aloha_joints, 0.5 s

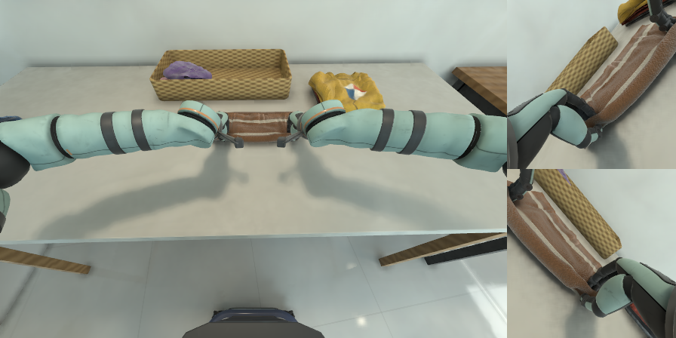R joints 97 58 -79 106 61 -77 102, 653 -113 17, 20 1 -98, 98 8 20, 8, tips 14 32 101, 17 52 104, 3 55 104. L joints 97 53 -77 104 61 -81 105, 652 84 17, 21 -1 -98, -98 8 -21, 8, tips 14 -32 101, 17 -52 104, 3 -55 104. Torso joints 98. Base. Head 0 34. Camera 256 0 400, 58 0 -81, 0 -100 0
[1.693, 0.921, -1.350, 1.817, 1.066, -1.420, 1.825, 0.11, 0.014, -0.032, 0.101, 0.017, -0.052, 0.104, 0.003, -0.055, 0.104, 1.692, 1.008, -1.373, 1.847, 1.059, -1.342, 1.778, 0.10, 0.014, 0.032, 0.101, 0.017, 0.052, 0.104, 0.003, 0.055, 0.104, 0.098, 0.000, 0.000, 0.000, -0.001, 0.600]

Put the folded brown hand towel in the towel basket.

[1.690, 0.915, -1.349, 1.796, 1.063, -1.405, 1.808, 0.00, 0.014, -0.042, 0.098, 0.017, -0.041, 0.101, 0.003, -0.049, 0.103, 1.691, 1.000, -1.373, 1.826, 1.058, -1.329, 1.762, 0.00, 0.015, 0.042, 0.099, 0.017, 0.042, 0.101, 0.003, 0.049, 0.103, 0.098, 0.000, 0.000, 0.000, -0.001, 0.601]
